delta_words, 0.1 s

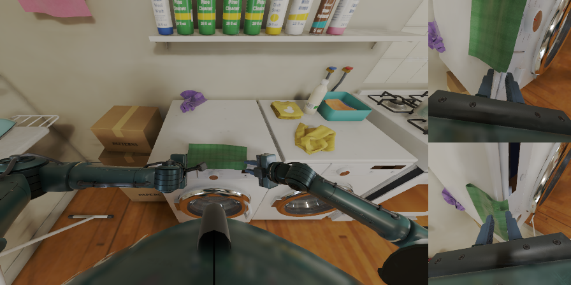R 138 477 341, -47 63 62, 11 74 -67, 24. L -117 475 339, 1 73 69, -1 69 -73, 24. Base. Head 0 45. Camera 1358, 0 71 71, 100 0 0

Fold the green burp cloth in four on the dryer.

R down 1 near 3 tipaway 4 ccw 3 tipright 7 open 3 L left 8 up 6 near 1 cw 1 open 3
